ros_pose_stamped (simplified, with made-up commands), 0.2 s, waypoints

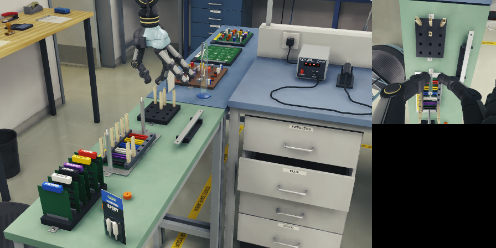R 655 -130 920, 1 -2 -100, 76 -65 2, 14, tips 0 -20 176, 30 125 157, 0 17 178, -30 124 157. Camera 258 -1472 1470, 32 83 -46, 93 -36 0
pose: {position: {x: 0.6550, y: -0.1303, z: 0.9202}, orientation: {x: 0.908, y: 0.418, z: 0.002, w: 0.011}}
gripper: {position: 0.0139}
thumb: {thumb_x: 0.0000, thumb_y: -0.0199, thumb_z: 0.1758}
index: {index_x: 0.0303, index_y: 0.1247, index_z: 0.1568}
middle: {middle_x: 0.0000, middle_y: 0.0173, middle_z: 0.1780}
ring: {ring_x: -0.0303, ring_y: 0.1244, ring_z: 0.1573}

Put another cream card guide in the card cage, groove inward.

pose: {position: {x: 0.6814, y: -0.0886, z: 0.9100}, orientation: {x: 0.908, y: 0.418, z: 0.000, w: 0.006}}
gripper: {position: 0.0140}
thumb: {thumb_x: 0.0000, thumb_y: -0.0194, thumb_z: 0.1760}
index: {index_x: 0.0303, index_y: 0.1241, index_z: 0.1576}
middle: {middle_x: 0.0000, middle_y: 0.0169, middle_z: 0.1781}
ring: {ring_x: -0.0303, ring_y: 0.1238, ring_z: 0.1576}
